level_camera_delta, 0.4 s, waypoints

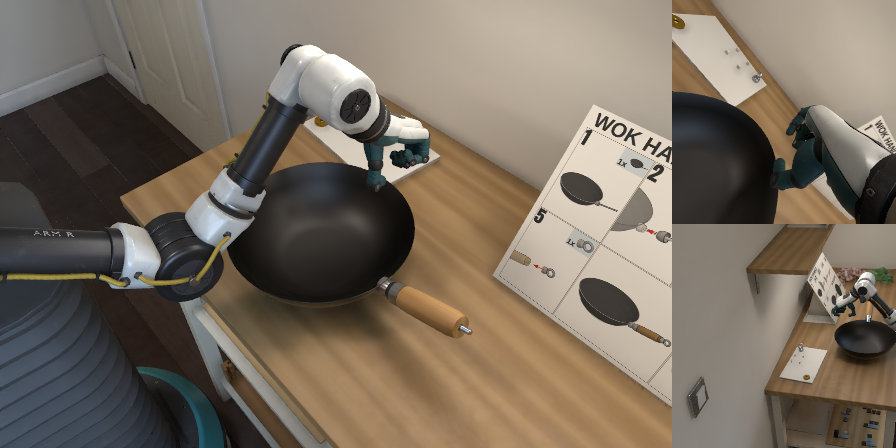R 71 581 628, 11 99 -12, 66 2 75, 25, tips 16 19 108, 17 74 107, 6 44 74, -10 40 65, -22 39 59. Base. Camera 732, -2 74 68, 100 3 0

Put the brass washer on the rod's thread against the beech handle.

R482568647510491510502t500499498i499502500m500500500r500500501l501500500 B500500500
